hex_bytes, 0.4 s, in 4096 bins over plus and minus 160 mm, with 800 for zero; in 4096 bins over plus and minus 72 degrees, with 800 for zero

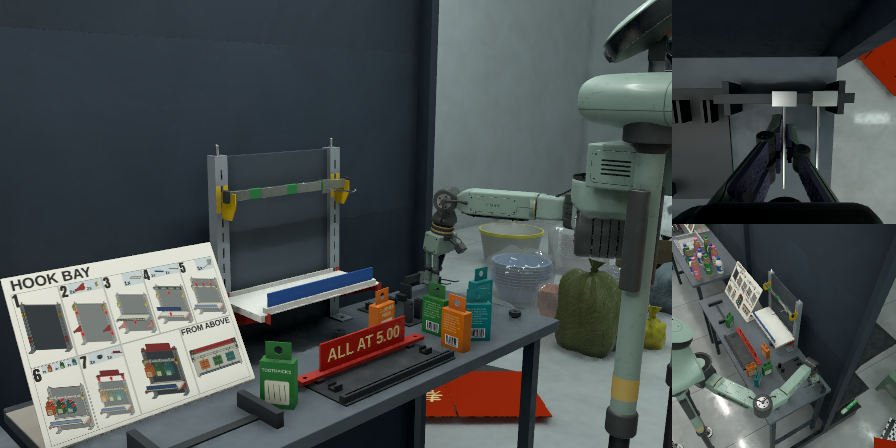R 282 531 1861, -12 98 13, 73 0 68, 3. Base. Camera 575, 0 19 98, 100 0 0

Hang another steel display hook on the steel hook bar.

81A80076D800800800FFF800800800
